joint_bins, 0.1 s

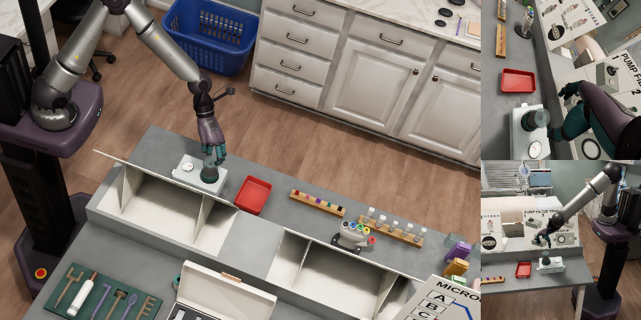R joints -52 43 -40 101 -19 33 82, 551 89 1065, -5 -6 -100, 70 -71 1, 74, tips 15 3 124, 24 91 125, 6 92 125, -10 40 66, -22 40 59. Torso joints 830. Base. Camera 799 -988 2514, -8 59 -80, 96 27 10

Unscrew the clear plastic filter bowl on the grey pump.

129 131 129 127 130 127 131 197 128 128 128 128 128 128 128 128 128 128 128 128 128 128 128 128 128 128 128
